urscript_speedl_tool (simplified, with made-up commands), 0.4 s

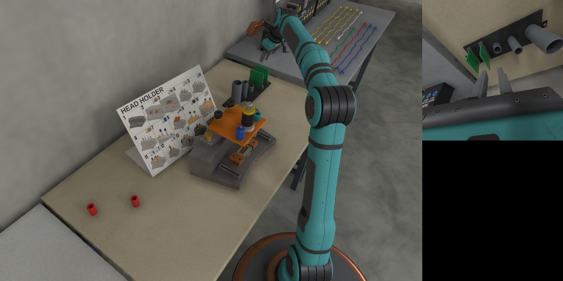R 259 740 1266, -23 95 23, -72 -1 -69, 22. Base. Camera 949, 0 72 70, 100 -1 0

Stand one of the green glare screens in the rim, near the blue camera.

speedl(in_tool([0.018, -0.055, 0.137, -0.09, -0.04, -0.24]), a=5)
rq_move(203)
set_base([0.000, 0.000, 0.000])
